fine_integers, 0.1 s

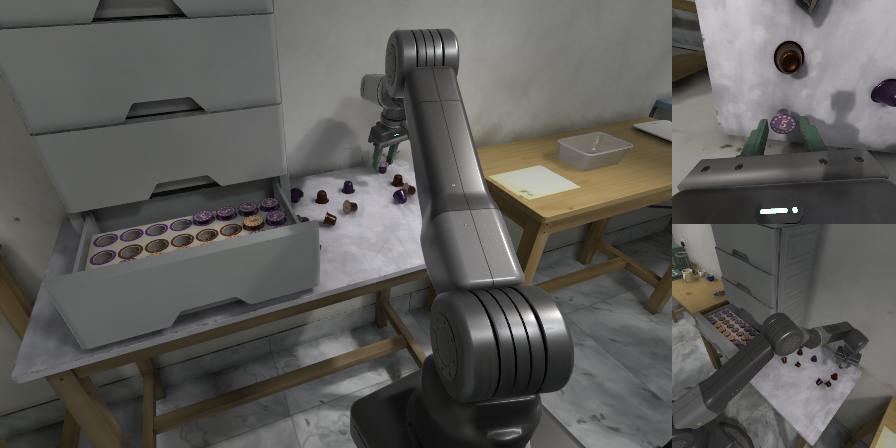R 753 -305 33, 20 3 -98, -16 99 0, 45. Base. Camera -117 287 536, 74 -37 -57, -45 -89 -1
75280,-30465,3337,-2403,29243,232,4463,0,0,0

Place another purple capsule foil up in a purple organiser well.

75269,-30462,3344,-2406,29234,213,3442,3,16,0
